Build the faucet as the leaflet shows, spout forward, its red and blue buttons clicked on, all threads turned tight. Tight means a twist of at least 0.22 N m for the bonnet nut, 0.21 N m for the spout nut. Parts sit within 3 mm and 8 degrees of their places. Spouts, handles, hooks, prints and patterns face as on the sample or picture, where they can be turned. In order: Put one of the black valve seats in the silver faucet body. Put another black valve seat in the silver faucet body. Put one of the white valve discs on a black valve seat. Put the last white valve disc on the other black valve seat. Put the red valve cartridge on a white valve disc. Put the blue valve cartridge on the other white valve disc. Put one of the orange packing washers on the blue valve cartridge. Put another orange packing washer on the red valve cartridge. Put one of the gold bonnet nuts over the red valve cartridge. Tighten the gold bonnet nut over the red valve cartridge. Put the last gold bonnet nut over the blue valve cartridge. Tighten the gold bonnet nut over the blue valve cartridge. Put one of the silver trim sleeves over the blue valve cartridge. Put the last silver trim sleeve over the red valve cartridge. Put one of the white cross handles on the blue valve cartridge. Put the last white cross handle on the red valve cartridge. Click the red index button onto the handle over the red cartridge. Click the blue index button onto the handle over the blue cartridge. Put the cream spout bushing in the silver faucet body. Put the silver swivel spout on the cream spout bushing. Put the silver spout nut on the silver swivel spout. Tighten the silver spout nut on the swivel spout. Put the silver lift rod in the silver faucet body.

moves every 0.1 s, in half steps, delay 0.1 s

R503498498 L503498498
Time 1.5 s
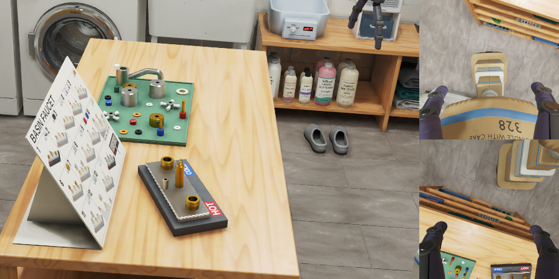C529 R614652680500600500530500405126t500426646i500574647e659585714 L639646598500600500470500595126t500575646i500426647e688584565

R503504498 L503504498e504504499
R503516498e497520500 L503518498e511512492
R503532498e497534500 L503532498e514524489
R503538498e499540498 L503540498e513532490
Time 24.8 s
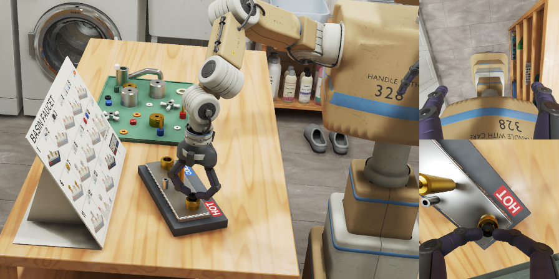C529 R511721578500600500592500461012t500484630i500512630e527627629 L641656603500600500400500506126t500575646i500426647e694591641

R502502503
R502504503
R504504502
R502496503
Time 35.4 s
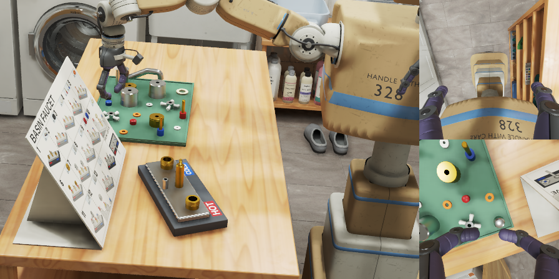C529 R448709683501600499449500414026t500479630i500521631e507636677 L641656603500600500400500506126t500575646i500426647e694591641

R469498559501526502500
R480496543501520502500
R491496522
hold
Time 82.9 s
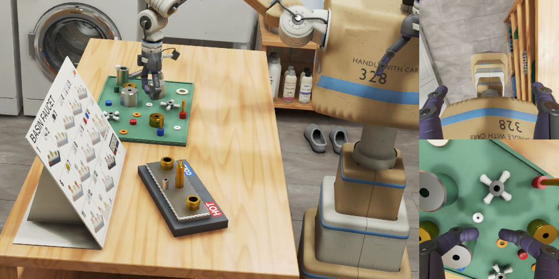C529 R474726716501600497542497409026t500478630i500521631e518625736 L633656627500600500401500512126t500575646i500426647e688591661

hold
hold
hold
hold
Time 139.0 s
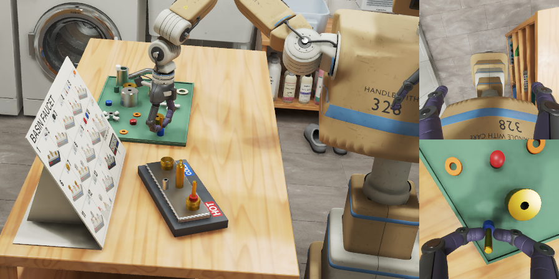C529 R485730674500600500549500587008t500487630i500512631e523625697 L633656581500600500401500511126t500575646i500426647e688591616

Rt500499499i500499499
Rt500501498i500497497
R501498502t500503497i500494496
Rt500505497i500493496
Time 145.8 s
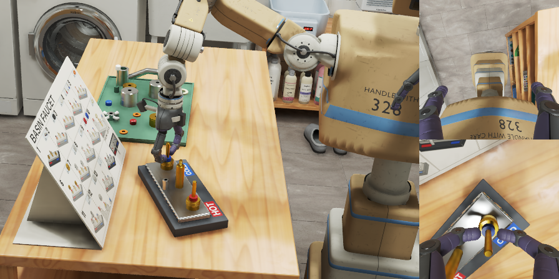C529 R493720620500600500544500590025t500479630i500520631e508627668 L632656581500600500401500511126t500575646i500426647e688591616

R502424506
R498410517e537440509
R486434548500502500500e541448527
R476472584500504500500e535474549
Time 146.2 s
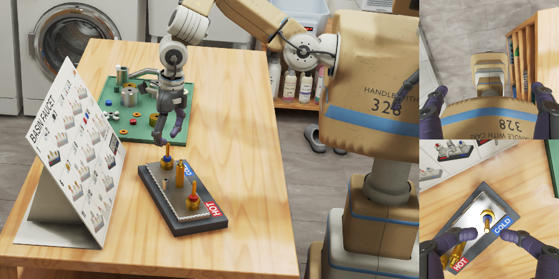C529 R492704625499600500545500590030t500476630i500523630e515616672 L633656581500600500401500511126t500575646i500426647e688591616

R467502603500506500500e523502560
R467514608500506500500e519512558
R468518604500506500500
R468518604501506502500
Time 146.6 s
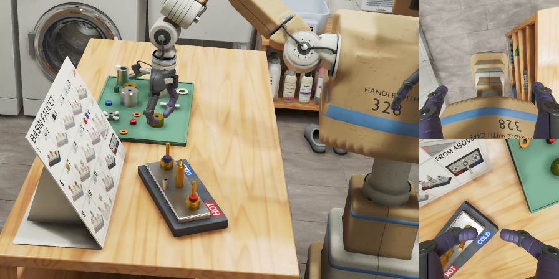C529 R484707647500600499549501587030t500476630i500523630e520617685 L632656582500600500401500511126t500575646i500426647e687591616

R469520601503506500500
R468524604503506500500
R468526604501506502500
R469528601
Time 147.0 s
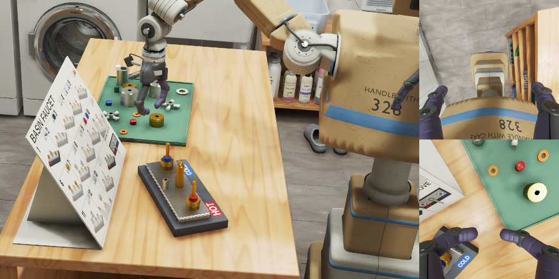C529 R478711666500600500552500585030t500476630i500523630e523619692 L633656581500600500401500511126t500575646i500426647e688591616

R470530600501504502500
R469532599501506502500
R471534595501506502500
R472534592501506502500
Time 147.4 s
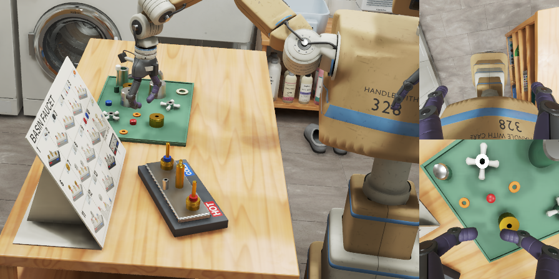C529 R471719687500600499555501583030t500476630i500523630e521625694 L633656581500600500401500511126t500575646i500426647e688591616

R478528574
R484518552501502502500
R492508526
hold
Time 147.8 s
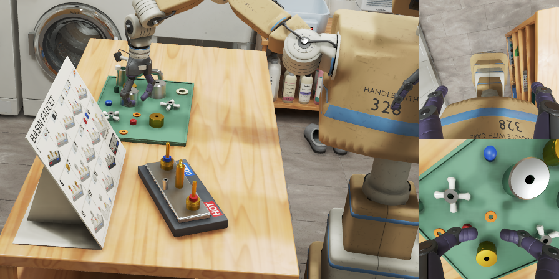C529 R466725702500600499557501582030t500476630i500523630e518630694 L632656582500600500401500511126t500575646i500426647e688591616

hold
hold
R504506499
R504514499
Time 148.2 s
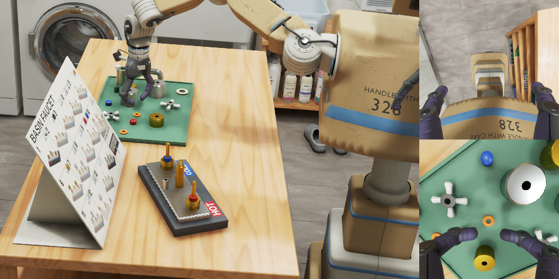C529 R466725701500600500557500582030t500476630i500523630e518630695 L633656581500600500401500511126t500575646i500426647e688591616

R502522499
R502526499
R503526500
R503524500
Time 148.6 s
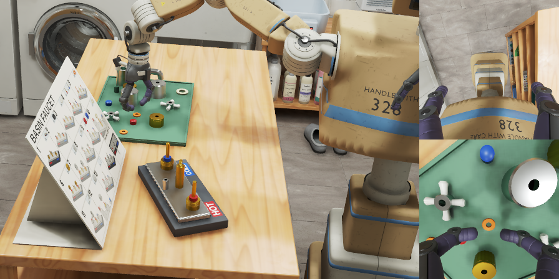C529 R466731701500600499557500582030t500476630i500523630e517634695 L632656581500600500401500511126t500575646i500426647e688591616

R503518500
R503512500
hold
hold
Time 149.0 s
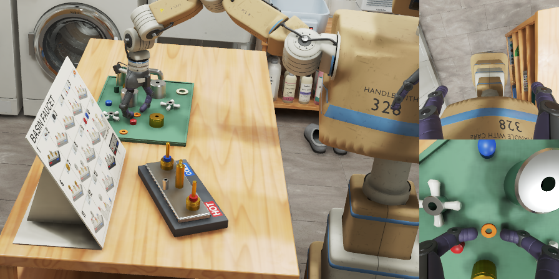C529 R466735701500600500557500582030t500476630i500523630e516636695 L633656581500600500401500511126t500575646i500426647e688591616

R503498500
hold
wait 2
Rt500506500i500495500
hold
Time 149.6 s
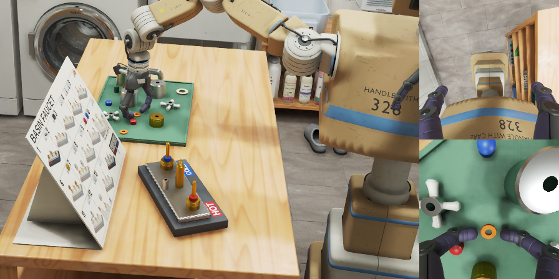C529 R466735701500600500557500582028t500477630i500522630e516636695 L633656581500600500401500511126t500575646i500426647e688591616

Rt500505500i500495500
Rt500503500i500495500
Ri500495500
Rt500497500i500495500
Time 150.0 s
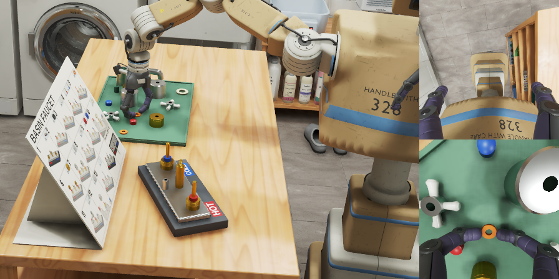C529 R466735701500600500557500582017t500483630i500516631e516636695 L633656581500600500401500511126t500575646i500426647e688591616

Rt500499499i500499499
Rt500502498i500497498
Rt500505498i500495497
hold
hold
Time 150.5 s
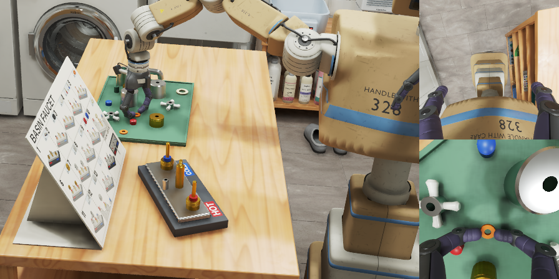C529 R466735701500600500557500582016t500482629i500514630e516636695 L633656581500600500401500511126t500575646i500426647e688591616

R503478498i500494498
R506460491
R516452468t500504498
R524452442
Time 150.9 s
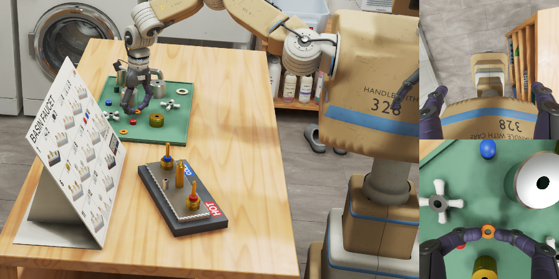C529 R467730699500600500557500582015t500482630i500514630e519631695 L632656582500600500401500511126t500575646i500426647e688591616

R528454424
R530458414
R532462410e506480491
R531466411
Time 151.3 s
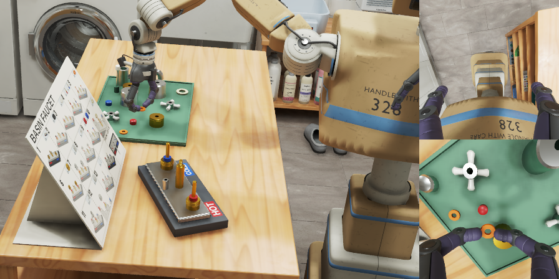C529 R472721683499600500557500582015t500482630i500514631e522623694 L633656581500600500401500511126t500575646i500426647e687591616

R532466410
R532468410
R532472410
R534474409
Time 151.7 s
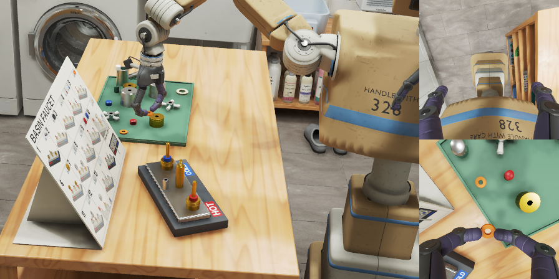C529 R480713660499600500557500582015t500482630i500514631e521620690 L633656581500600500401500511126t500575646i500426647e687591616

R532476410
R532476410
R533478407
R533480407
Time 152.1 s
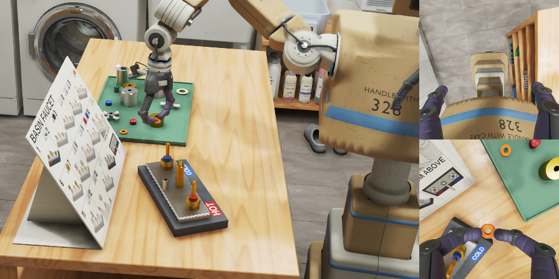C529 R485709643499600500557500582015t500482630i500514631e517619682 L633656581500600500401500511126t500575646i500426647e687591616

R532482410
R531486419e481494442
R525496436
R519504456
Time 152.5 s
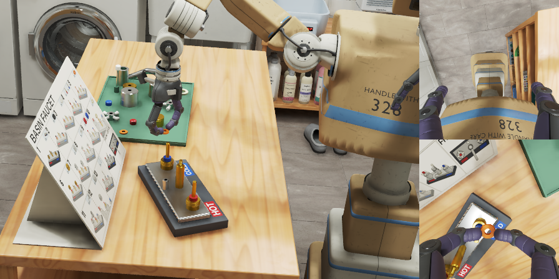C529 R492707623500600501557500582015t500482630i500514631e513618670 L633656581500600500401500511126t500575646i500426647e688591616

R510504477
hold
hold
hold
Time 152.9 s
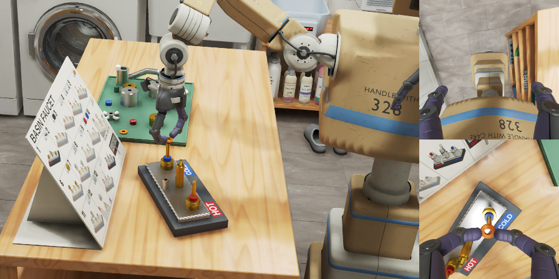C529 R493708620500600500557500582015t500482630i500514631e512619668 L632656581500600500401500511126t500575646i500426647e688591616

Rt500505498i500492496
R502500503t500507497i500490494
R504502505
R502504503i500489494
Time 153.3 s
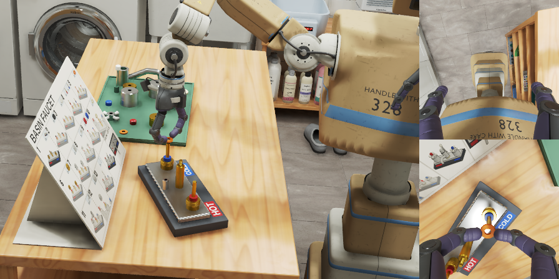C529 R493708620500600500557500582015t500482630i500514630e512619669 L633656581500600500401500511126t500575646i500426647e688591616

R502506503
R502508503t500508496
R504508502
R503508500
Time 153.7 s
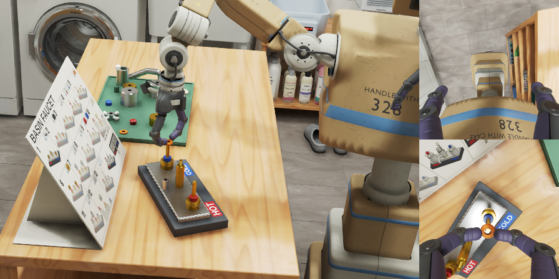C529 R493710620500600500557500582015t500482630i500514630e511620668 L633656581500600500401500511126t500575646i500426647e688591616

R501510502
R501512502
R501510502
R504510502
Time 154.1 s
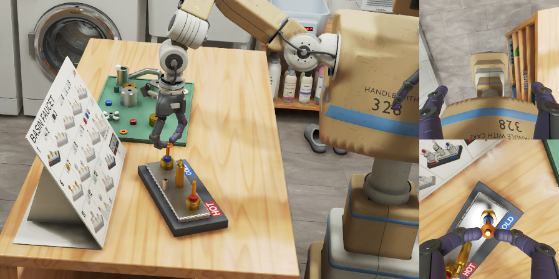C529 R493713620500600500557500582015t500482630i500514630e510622668 L633656581500600500401500511126t500575646i500426647e687591616

R504510502
R501512502
R501510502
R501510502
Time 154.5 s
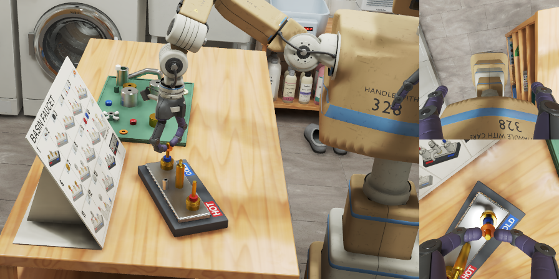C529 R493715620500600500557500582015t500482630i500514630e509623668 L633656581500600500401500511126t500575646i500426647e687591616

R504510502
R501510502
R501510502
R501512502
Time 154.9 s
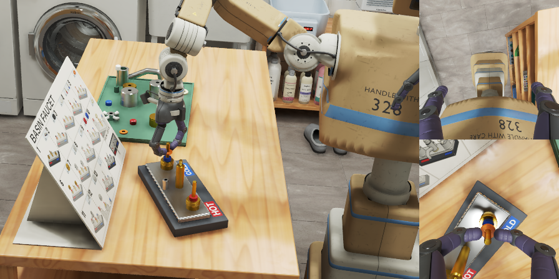C529 R493717620500600500557500582015t500482630i500514630e509624667 L633656581500600500401500511126t500575646i500426647e687591616

R504512502
R502510503
R501510502
R501510502
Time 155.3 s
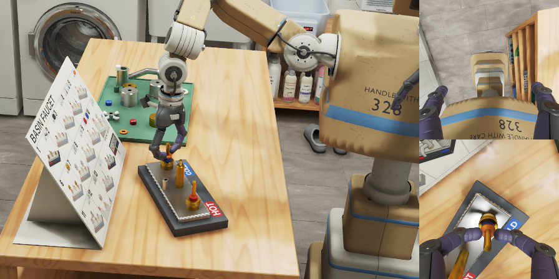C529 R493720620500600500557500582015t500482630i500514630e508625667 L632656581500600500401500511126t500575646i500426647e687591616

R502496503
hold
hold
hold
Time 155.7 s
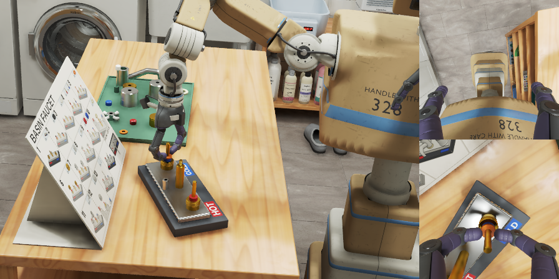C529 R493720620500600500557500582015t500483630i500514630e508625667 L632656581500600500401500511126t500575646i500426647e687591616

hold
hold
R503498500500498500500t500506497i500490495
Rt500503499i500496498
R504496502500496500500t500499500i500501500
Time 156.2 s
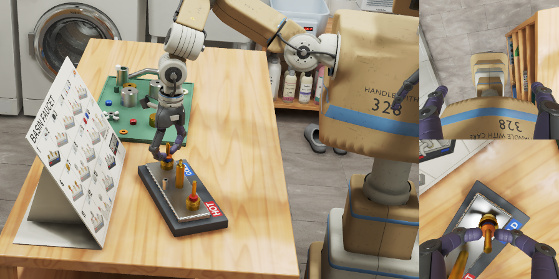C529 R493720620500600500557500582015t500483630i500514630e508625667 L633656581500600500401500511126t500575646i500426647e688591616

R502496503500494500500t500497500i500503500
R501496502500494500500t500495500i500505500
Rt500494500i500508500
R504496502500498500500t500496500
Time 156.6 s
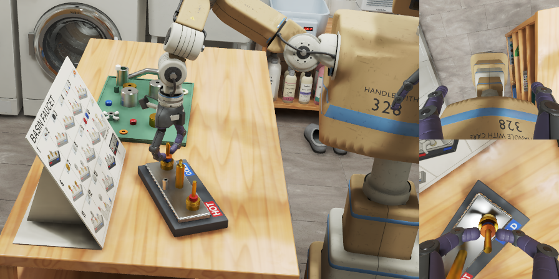C529 R493719620500600500553500585027t500477630i500520630e508625667 L633656581500600500401500511126t500575646i500426647e688591616

hold
hold
hold
R501480502t500501500
R501458502
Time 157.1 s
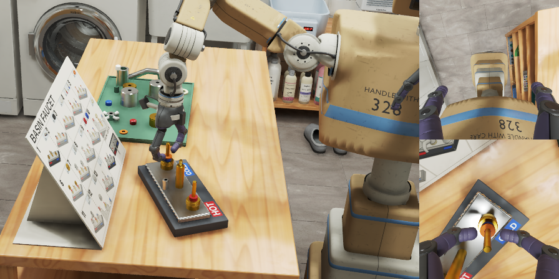C529 R493718620500600500553500585030t500476630i500523630e509624667 L632656581500600500401500511126t500575646i500426647e688591616

R503436508
R502424519500504500500
R495448549500512500500
R485480579500520500500
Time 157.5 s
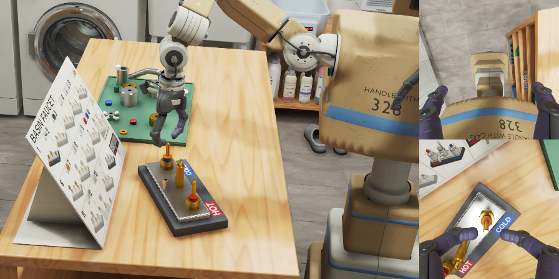C529 R493706625500600500556500583030t500477630i500523630e514617673 L633656581500600500401500511126t500575646i500426647e688591616

R477506595500524500500
R471518595500524500500
R466524588500524500500
R461526587503526500500
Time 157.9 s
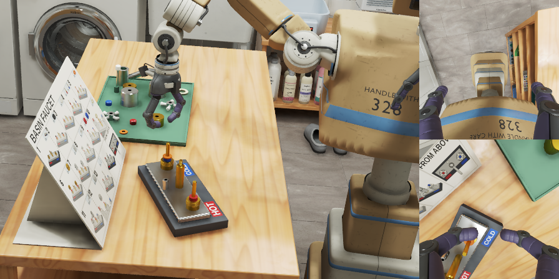C529 R486709644500600499570501571029t500477630i500523630e519618685 L633656581500600500401500511126t500575646i500426647e688591616

R456526581503524500500
R449528579501524502500
R443532573501524502500
R441534567501522502500
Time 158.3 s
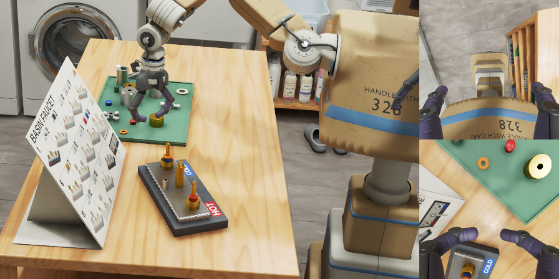C529 R475716661501600500582500557029t500477630i500523630e518622687 L633656581500600500401500511126t500575646i500426647e688591616

R439534559501522502500
R442530549500520503500
R453524538500516503500
R467516525501510502500
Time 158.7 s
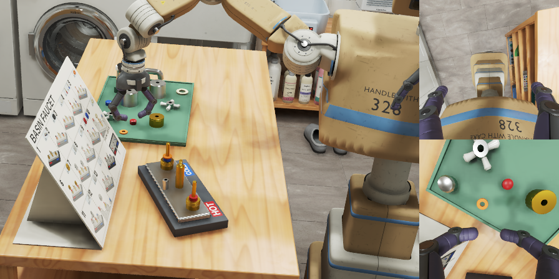C529 R463723671501600499589500545029t500477630i500523630e512629684 L632656581500600500401500511126t500575646i500426647e688591616

R482506513
R496500505501502502500
hold
hold
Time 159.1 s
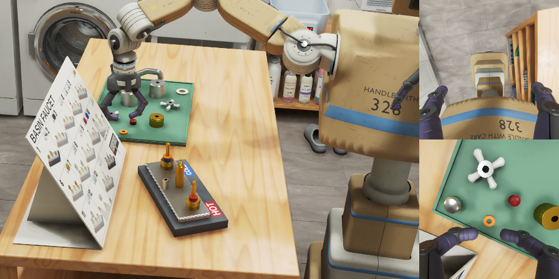C529 R460725674500600500591500542029t500477630i500523630e511631683 L633656581500600500401500511126t500575646i500426647e688591616

R503504500
R504514502
R504522502
R503526500
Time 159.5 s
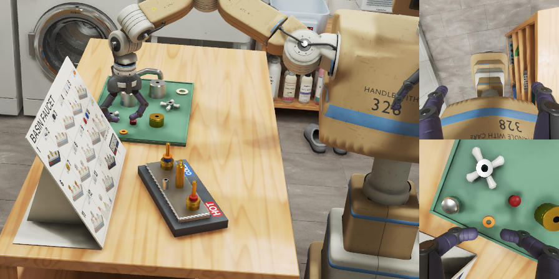C529 R460727674500600500591500542029t500477630i500523630e510632683 L633656581500600500401500511126t500575646i500426647e688591616

R503526500
R504524502
R503518500
R503512500
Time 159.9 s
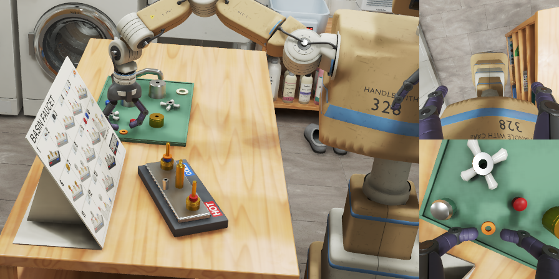C529 R460734674500600500591500542029t500477630i500523630e509636683 L633656581500600500401500511126t500575646i500426647e688591616

hold
hold
hold
Rt500505500i500495500
hold
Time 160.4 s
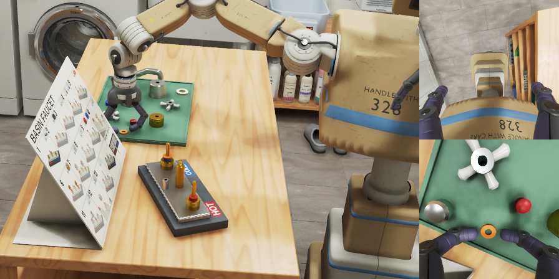C529 R460735674500600500591500542029t500477630i500523630e509636683 L633656581500600500401500511126t500575646i500426647e688591616

hold
Rt500503500i500495500
Ri500495500
Rt500502500i500495500
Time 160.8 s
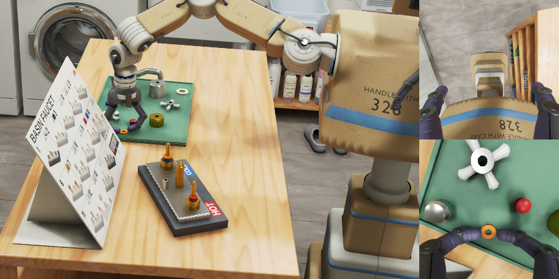C529 R460735674500600500591500542017t500483630i500516630e509636683 L633656581500600500401500511126t500575646i500426647e688591616

Rt500499500i500499500
Rt500501498i500497498
Rt500503497i500494496
Rt500504498i500493497
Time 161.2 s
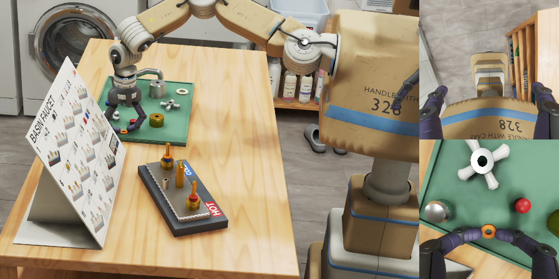C529 R460735674500600500591500542017t500482630i500515630e509636683 L633656581500600500401500511126t500575646i500426647e688591616

hold
hold
R510482497
R520466487i500494497
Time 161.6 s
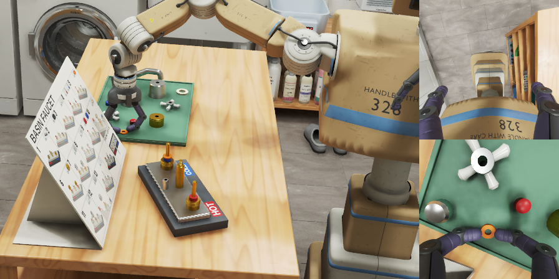C529 R461734673500600500591500542016t500482630i500515631e510635683 L632656581500600500401500511126t500575646i500426647e688591616

R540456467
R558458451e521476522
R568458441
R568458434
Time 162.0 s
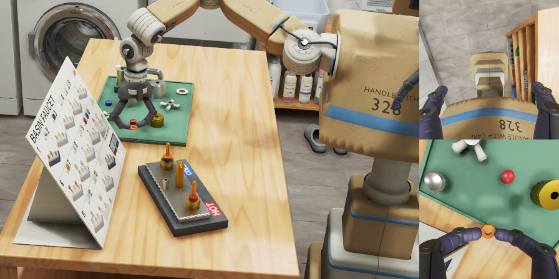C529 R473724662499600500591501542016t500482630i500515631e515629688 L633656581500600500401500511126t500575646i500426647e688591616

R567458429
R564460429
R564460426
R560458424
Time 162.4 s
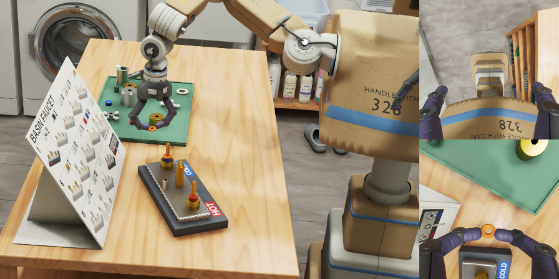C529 R485717648499600500591501542016t500482630i500515631e516625687 L633656581500600500401500511126t500575646i500426647e687591616

R555458423e490484467
R552460420e489478456
R550462417e491472444
R548468414e490474437
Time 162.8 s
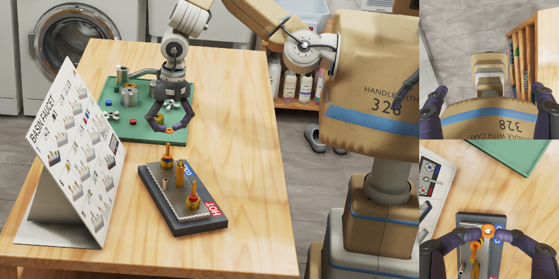C529 R497708629499600501591501542016t500482630i500515631e515620678 L633656581500600500401500511126t500575646i500426647e687591616

R547476409e482488430
R543486407e479500426
R538490404
R532492403
